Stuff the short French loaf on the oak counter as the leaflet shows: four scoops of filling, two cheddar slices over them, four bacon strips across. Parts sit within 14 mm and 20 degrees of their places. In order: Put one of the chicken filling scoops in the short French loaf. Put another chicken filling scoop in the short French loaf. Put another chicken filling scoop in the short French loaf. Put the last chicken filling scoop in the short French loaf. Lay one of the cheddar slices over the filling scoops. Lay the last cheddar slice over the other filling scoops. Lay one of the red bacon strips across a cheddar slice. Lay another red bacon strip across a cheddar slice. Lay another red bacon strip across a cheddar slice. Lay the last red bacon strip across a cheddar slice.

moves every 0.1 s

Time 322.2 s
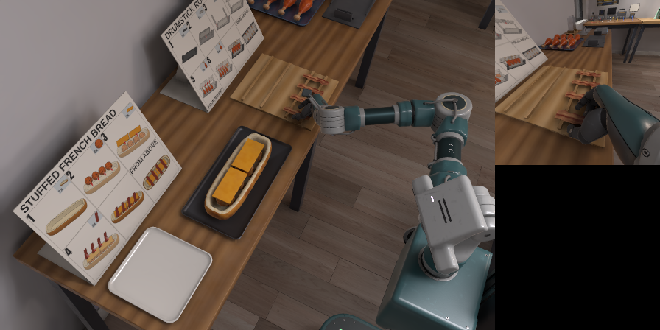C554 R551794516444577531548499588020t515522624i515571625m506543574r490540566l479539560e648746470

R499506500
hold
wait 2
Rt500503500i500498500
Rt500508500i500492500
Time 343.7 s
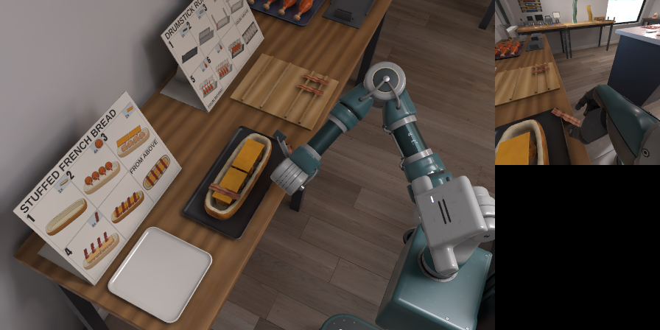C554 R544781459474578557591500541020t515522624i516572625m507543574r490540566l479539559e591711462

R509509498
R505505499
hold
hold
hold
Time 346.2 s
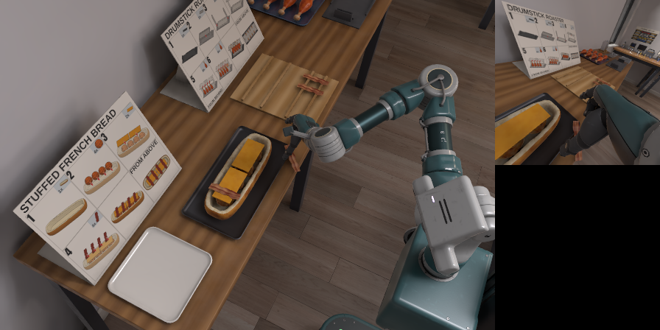C554 R537774473459589519510483598072t515488623i515605624m507543574r490540566l479539559e628722472

R520510493503482497500e542534500
R518514495503482497500e542534497
R514517498503482497500
R510519500503482497500
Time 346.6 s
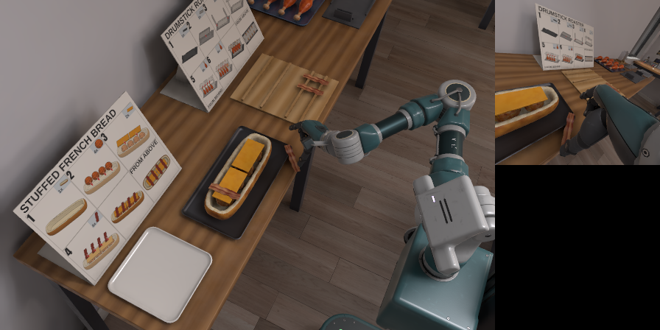C554 R545781471460591513480478595072t515488623i515605624m507543574r490540566l479539559e645735471

R507519501503486498500
R505517502502491499500
R502512501501496500500
R501507501
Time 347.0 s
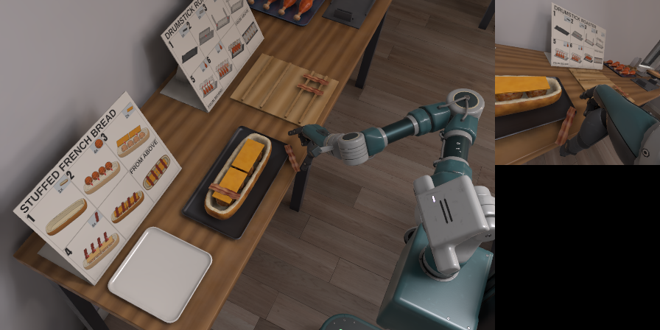C554 R547787472460591510469476592072t515488623i515605624m507543574r490540566l479539559e653741469

hold
R500500499500500500500
hold
R500499499
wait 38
R500501498
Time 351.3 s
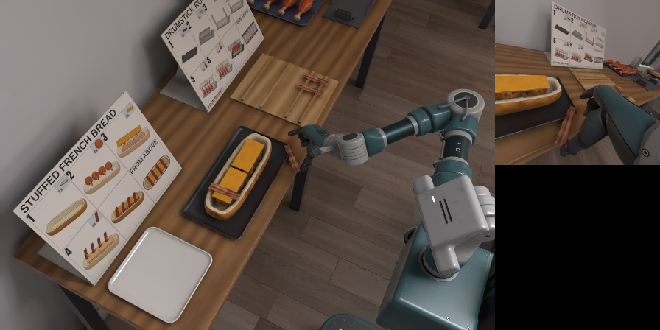C554 R547787472460591510469476592072t515488623i515605624m507543574r490540566l479539559e653741469

R496506498
R492513498501500500500
R492520499e488502505
R495522499
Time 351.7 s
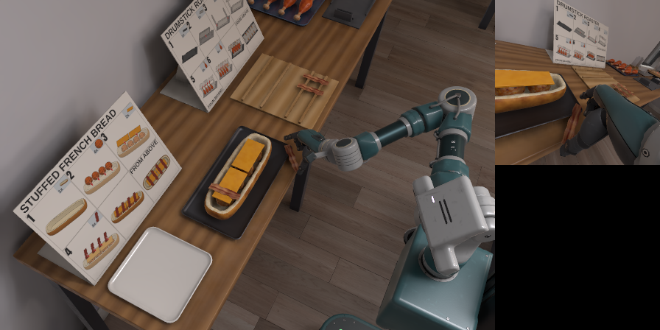C554 R544794472461591511469475592072t515488623i515605624m507543574r490540566l479539559e649740470

R499516499
R500508499
hold
hold
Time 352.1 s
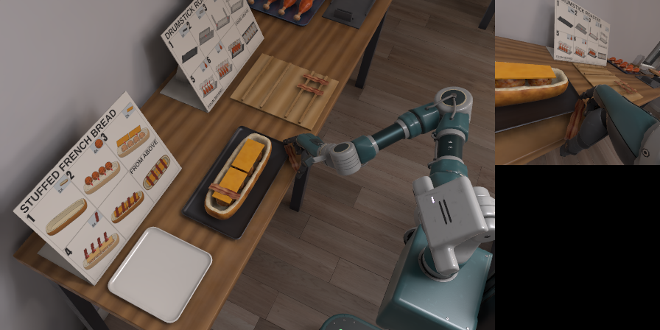C554 R544797472460591511469475592072t515488623i515605624m507543574r490540566l479539559e647741471

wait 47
Rt500508502i500498501
Rt500511502i500493502
Rt500507502i500496501
Rt500510501i500494502m500500498r500500499l500500499
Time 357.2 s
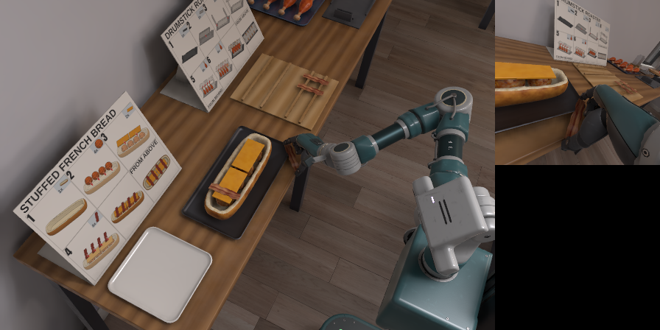C554 R544797472460591511469475592062t515495624i515601625m507543574r490540566l479539559e647741471

Rt500513501i500490502m500500497r500500497l500500497
Rt500514501i500488503m500500497
Ri501487503m500500497r500500497
Rt501512501m500500497r500500497l501501498
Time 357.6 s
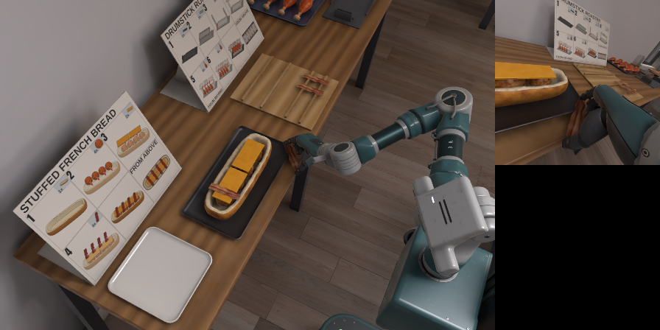C554 R544797472460591511469475592059t514498625i515600625m507544571r490540563l479539557e647741471

Rm500500497l501501498
Ri500489502m500500497r500500497l501501498
R500500498m500500497r500500497l500500498
hold
Rt501512501m500500497r500501497l500500498
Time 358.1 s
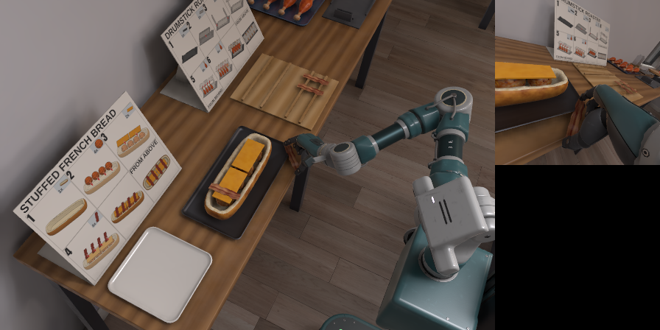C554 R544797472460591511469475592057t515499625i515598626m507544566r490540559l479540553e647741471

R498496500
R496492501
R491484502t502512501m500501498r500501499l500501499
R488478503
